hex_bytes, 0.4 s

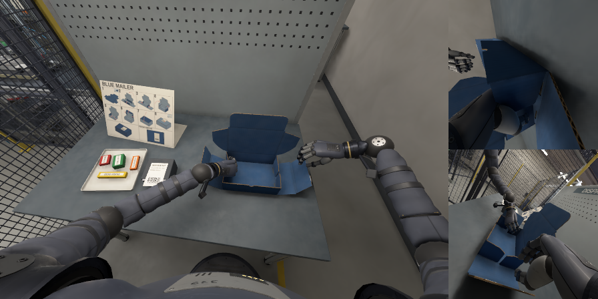R 327 535 365, -33 94 12, -90 -35 27, 20, tips 15 29 124, 21 64 125, 4 65 126, -12 65 121, -28 66 109. L 17 651 432, 1 60 80, -98 -16 14, 0, tips 16 -42 122, 18 -54 126, 3 -51 125, -12 -47 121, -28 -48 109. Base. Head 4 51. Camera 680, 0 78 63, 100 0 0

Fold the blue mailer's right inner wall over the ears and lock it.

7954DEAA65937B58DDC97800800800800800800800800800800800800800800800800800800800800800FFF800800800800800800800800800800800800800800800800800800800800
